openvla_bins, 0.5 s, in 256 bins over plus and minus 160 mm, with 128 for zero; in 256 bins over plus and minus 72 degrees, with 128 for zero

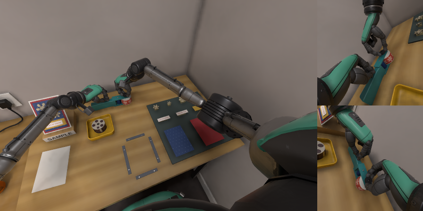R -175 -60 697, -4 64 77, -88 -39 28, 16, tips 13 29 124, 23 59 125, 6 62 125, -10 42 56, -22 42 51. L -269 -29 679, 12 34 93, -39 88 -26, 0, tips 16 -49 121, 24 -53 126, 6 -51 123, -10 -43 56, -22 -41 51. Base. Camera 559, 3 -65 -76

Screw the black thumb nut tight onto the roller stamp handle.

128 128 128 127 145 149 2 130 136 123 127 125 127 128 124 125 128 129 128 128 128 128 128 128 128 128 128 128 1 128 128 128 128 128 128 128 128 128 128 128 128 128 128 128 128 128 128
